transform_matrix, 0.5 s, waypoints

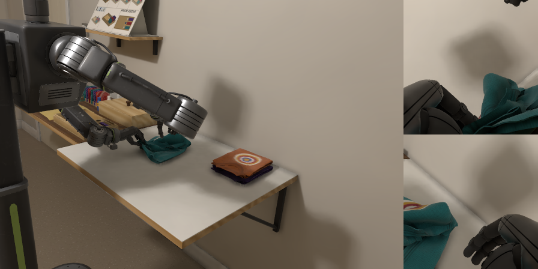R 456 -111 920, 14 13 -98, 98 10 15, 32, tips 13 17 104, 18 62 105, 3 62 105, -11 62 102, -24 63 92. L 464 53 824, 68 -15 -71, -71 10 -70, 1, tips 15 -28 104, 19 -43 106, 3 -41 106, -10 -39 103, -23 -40 92. Base. Camera -352 -1037 1385, 69 63 -35, 69 -72 7
right matrix: -0.120 0.983 0.139 0.456 0.986 0.101 0.134 -0.111 0.117 0.153 -0.981 0.920; gripper: 0.032; thumb: 0.013 0.017 0.104; index: 0.018 0.062 0.105; middle: 0.003 0.062 0.105; ring: -0.011 0.062 0.102; little: -0.024 0.063 0.092
left matrix: -0.177 -0.707 0.685 0.464 -0.984 0.104 -0.147 0.053 0.033 -0.700 -0.714 0.824; gripper: 0.001; thumb: 0.015 -0.028 0.104; index: 0.019 -0.043 0.106; middle: 0.003 -0.041 0.106; ring: -0.010 -0.039 0.103; little: -0.023 -0.040 0.092
base: 0.000 0.000 0.000

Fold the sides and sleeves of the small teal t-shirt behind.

right matrix: -0.086 0.991 -0.105 0.496 0.986 0.100 0.135 -0.127 0.145 -0.092 -0.985 0.951; thumb: 0.013 0.016 0.104; middle: 0.003 0.063 0.105
left matrix: -0.177 -0.707 0.685 0.464 -0.984 0.103 -0.147 0.054 0.034 -0.700 -0.713 0.824; gripper: 0.000; thumb: 0.019 -0.068 0.080; index: 0.015 -0.018 0.091; middle: 0.005 -0.028 0.098; ring: -0.011 -0.039 0.102
